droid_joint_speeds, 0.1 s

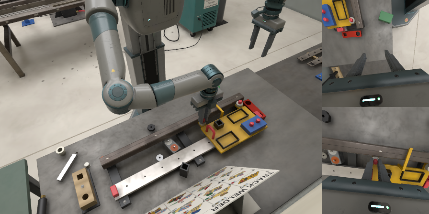R joints 63 20 -85 103 -116 91 -96, 521 -26 89, 0 0 -100, 5 100 0, 17. L joints 88 73 -93 134 86 -87 149, 423 362 258, 0 0 -100, -100 3 0, 69. Torso joints 830. Base. Camera 926 -448 835, -58 30 -76, 51 86 -5

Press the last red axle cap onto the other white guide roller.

[-0.01, 0.00, -0.01, -0.03, -0.01, -0.02, -0.02, 1.00, 0.00, 0.00, 0.00, -0.02, 0.00, 0.00, -0.01, 0.46, -0.001, 0.000, 0.000, 0.00]
